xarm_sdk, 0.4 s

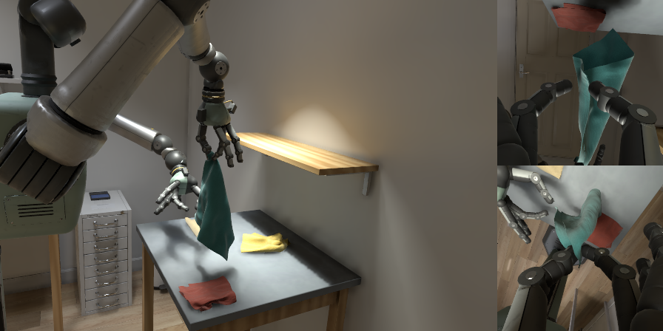R 454 38 368, 6 12 -99, 58 -81 -6, 0, tips 0 -8 146, 23 77 145, 0 7 148, -23 77 145. L 434 150 176, 1 -90 -43, 100 1 -1, 18, tips 0 19 144, 23 -103 129, 0 -17 146, -23 -102 129. Base. Camera 136 -875 560, 42 88 -22, 91 -41 7
right.set_servo_cartesian([454.4, 37.9, 368.3, -176.3, -7.0, 34.9])
right.set_gripper_position(0)
right.move_thumb(0.0, -8.0, 145.8)
right.move_index(23.0, 77.1, 144.8)
right.move_middle(0.0, 7.4, 148.4)
right.move_ring(-23.0, 77.3, 145.0)
left.set_servo_cartesian([433.9, 150.1, 175.8, -178.8, 64.8, 91.8])
left.set_gripper_position(124)
left.move_thumb(0.0, 19.3, 144.1)
left.move_index(23.0, -102.6, 129.2)
left.move_middle(0.0, -16.8, 146.1)
left.move_ring(-23.0, -101.9, 129.4)
base.move(0.0, 0.0, 0.0)

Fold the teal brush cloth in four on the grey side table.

right.set_servo_cartesian([454.3, 38.1, 368.5, -176.3, -7.1, 35.0])
right.move_thumb(0.0, 19.9, 128.7)
right.move_index(23.0, 77.7, 144.7)
right.move_middle(0.0, -34.2, 118.8)
right.move_ring(-23.0, 78.1, 144.9)
left.set_servo_cartesian([434.5, 128.0, 167.3, -178.9, 64.8, 91.8])
left.set_gripper_position(146)
left.move_thumb(0.0, 20.6, 144.5)
left.move_index(23.0, -102.4, 129.4)
left.move_middle(0.0, -18.8, 146.6)
left.move_ring(-23.0, -102.6, 128.8)
